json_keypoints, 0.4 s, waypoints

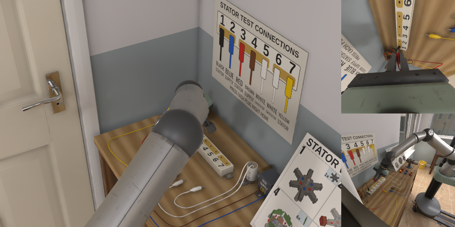R 532 -578 947, 43 -37 -82, -7 90 -44, 10. Camera -467 28 1859, 71 -37 -60, -47 -88 -2
{"arm": {"points": [480.2, -533.6, 1045.4, 533.4, -591.3, 953.4, 531.4, -564.1, 940.2]}}

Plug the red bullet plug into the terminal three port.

{"arm": {"points": [464.6, -578.4, 1010.9, 519.7, -619.1, 911.8, 528.0, -600.6, 910.9]}}
